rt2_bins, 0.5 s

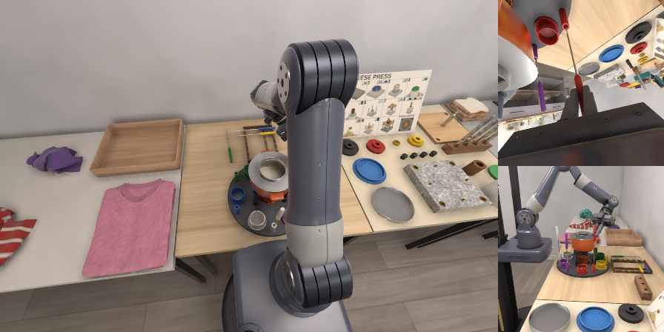R 457 -114 244, -38 -66 -64, 87 -50 0, 12. Base. Head -7 54. Camera 14 145 764, 58 -7 -81, -12 -99 0

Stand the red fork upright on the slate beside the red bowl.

0 128 128 105 128 128 128 255 128 128 128 128 128
